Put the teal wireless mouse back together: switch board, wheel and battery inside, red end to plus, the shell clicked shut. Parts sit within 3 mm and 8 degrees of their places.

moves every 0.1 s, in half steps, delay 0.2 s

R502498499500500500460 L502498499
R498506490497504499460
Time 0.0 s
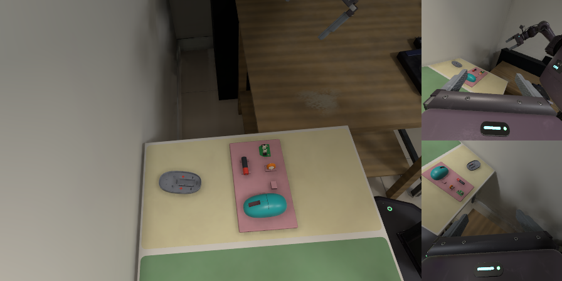C557 R546624410434573483440462571110e658601437 L576629269457507590588480544110e685631201

R492518477495508498460
R483534457494516496500 L503500501
R476548438490522493460
R478546442489520494460e437510522
R485530463492514497467e438548518
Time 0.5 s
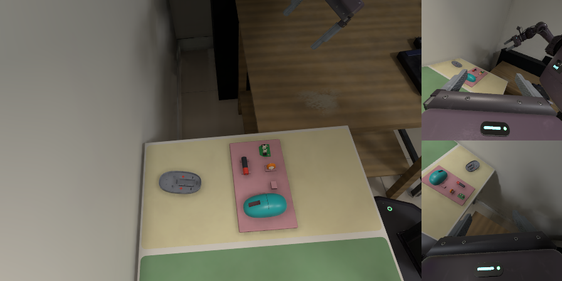C557 R543628405434574485445466576093e655600439 L576629269457507590588480544110e685631201

R491518476495510498500e433572511
R494516478495510498500e434574504
R492516477497508497500e436560501
R491518476497508497500e445536499
R489520472497510497500e453512502
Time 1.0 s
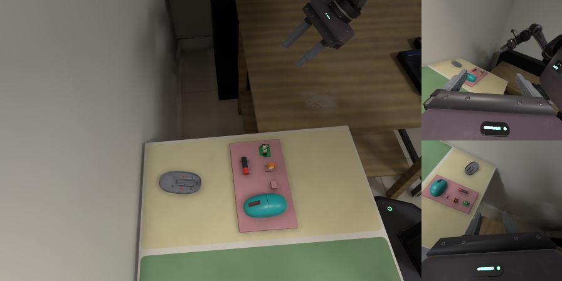C557 R539637394435575489455474585046e637612442 L576629269457507590588480544110e685631201

R484534455491516495500e440492503
R476550438489524494500e424452511
R473564431488526492500e409418509
R475572430485526491500
R476576434486526493500
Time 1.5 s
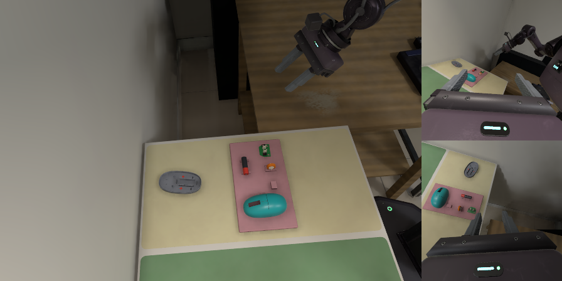C557 R533646383437577493467482592046e620612443 L576629269456507590588480544110e685631202

R478580437486526493500
R481580445486524493500
R483576453489520494500
R489558467492514497500
R497536479493508499500
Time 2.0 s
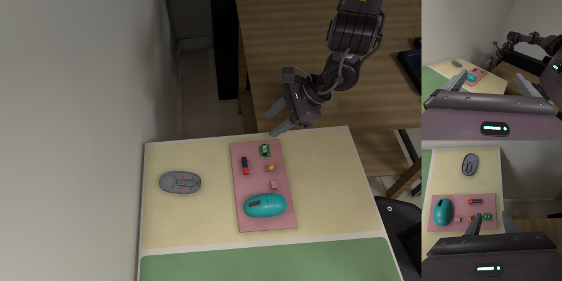C557 R526670365442582498492496600046e591593437 L576629269456507590588480544110e685631202

R501518488495504498500
R500508496
hold
hold
hold
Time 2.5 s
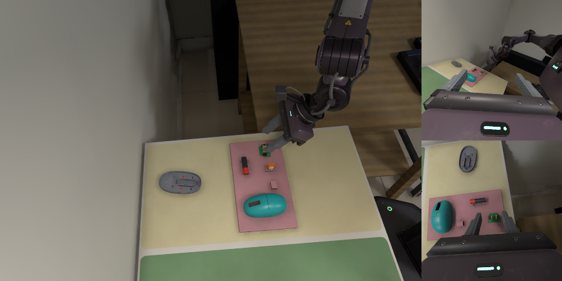C557 R524678361443582499498500600046e581592430 L576629269457507590588480544110e685631202

hold
hold
hold
R504498500
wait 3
R497516503500500500493
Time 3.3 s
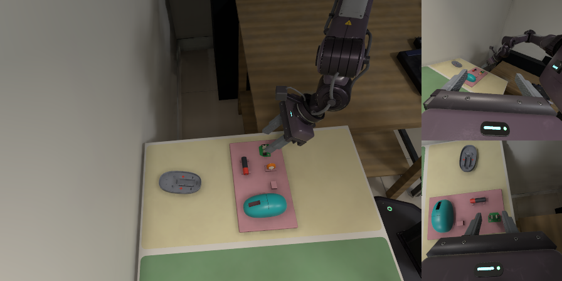C557 R524677361443582498497500600046e581592431 L576629269457507590588480544110e685631202

R494534507
R494536507501500502500
R497530503e501518497
R501524502500500500493e499522503
R501518502
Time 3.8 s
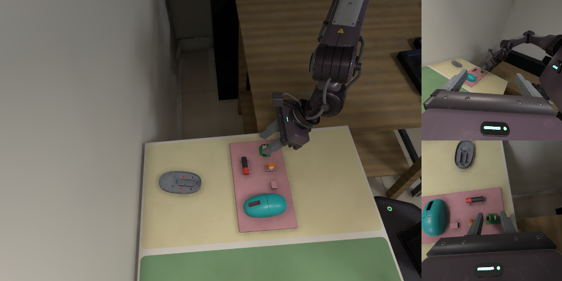C557 R523684362443582499497500600039e580594430 L576629269457507590588480544110e685631202

R501508502500500500496
hold
hold
R503498501500500500493
hold
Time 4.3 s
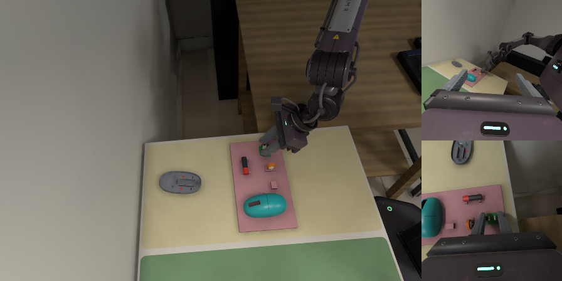C557 R523687362443582499498500600028e580597430 L576629269457507590588480544110e685631202

R503500501498500501493
hold
R503500501500500500494
hold
R502500499500500500494
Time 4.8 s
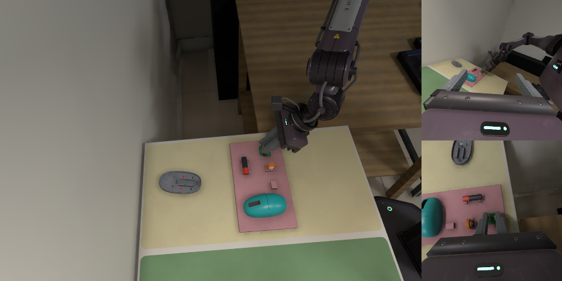C557 R523687362443582498498500600016e581597431 L576629269457507590588480544110e685631202

hold
R502492499
R503478501
R501470502
R500470500
R500480500
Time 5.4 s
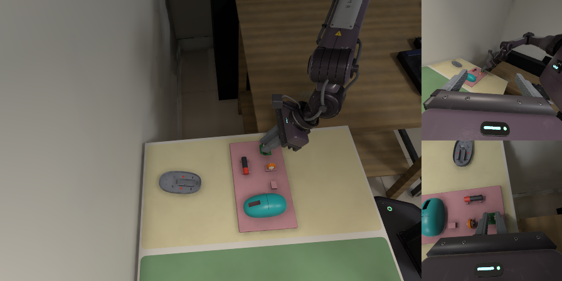C557 R523685362443582498497500600016e581597431 L576629269457507590588480544110e685631202

R500490500
hold
hold
R503498501
R500488500
R496468500
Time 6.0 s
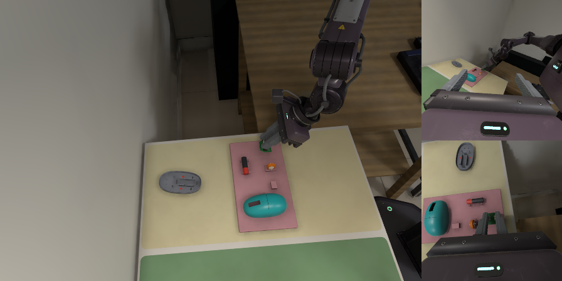C557 R523681362443582498498500600016e582596432 L576629269457507590588480544110e685631202

R472464497500504500500
R437472492502506499500
R410486486502506499500
R397496486500506500500e447488452
R395502487501506502500e449488446
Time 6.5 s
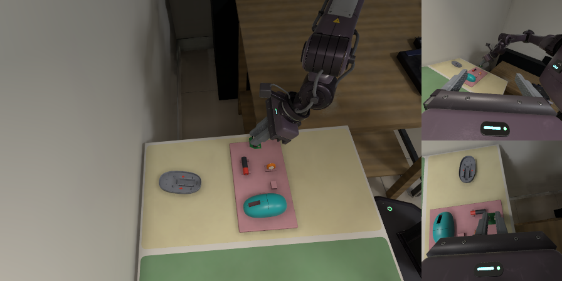C557 R513674361443582500500500600016e578594429 L576629269456507590588480544110e685631202

R398502488499506503500e451496446
R398502488498506501500e454500442
R396502488500506500500
R398502488501504502500
R404504487501504502500
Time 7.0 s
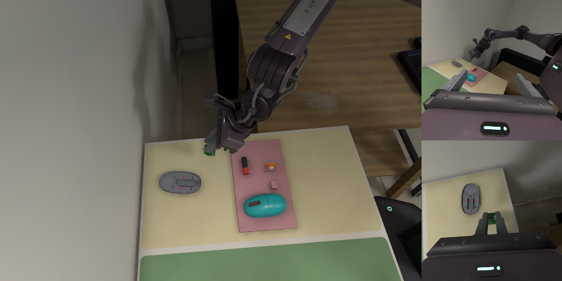C557 R487676357444583503506500600016e564592414 L576629269457507590588480544110e685631202

R421502490501504502500
R447500494501504502500
R471498498
R489498501
R498500501498500501500
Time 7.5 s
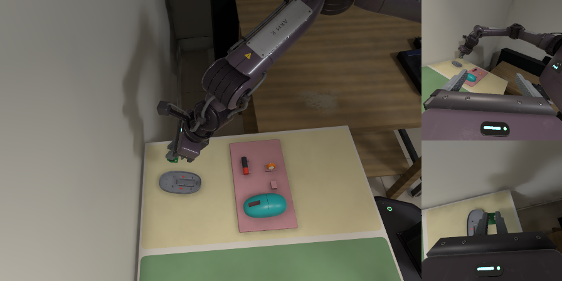C557 R462677354444582507510499599016e555594397 L576629269456507590588480544110e685631202

R503500501
hold
hold
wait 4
R500506487
R497514470
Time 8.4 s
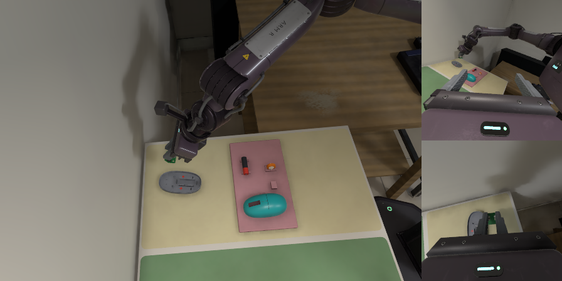C557 R461677354444582506510500599016e554595396 L576629269457507590588480544110e685631202

R497522455
R496524449
R497524460
R500520476
R503518492
